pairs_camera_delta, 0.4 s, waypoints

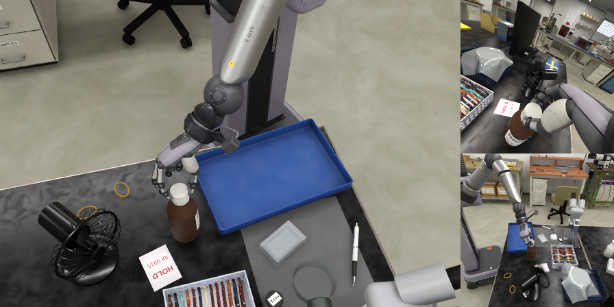R -94 69 825, 6 86 50, -99 12 -8, 25, tips 13 20 104, 20 57 105, 5 59 105, -8 36 47. Camera 880, 1 -58 -82

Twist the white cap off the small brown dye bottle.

position x=+0 y=+5 z=+7 rotation rx=+0.6 ry=+0.0 rz=+0.0 grip=-15 thumb thumb_x=+4 thumb_y=+34 thumb_z=-15 index index_x=-2 index_y=-17 index_z=-6 middle middle_x=-1 middle_y=-19 middle_z=-8 ring ring_x=+0 ring_y=-1 ring_z=+1
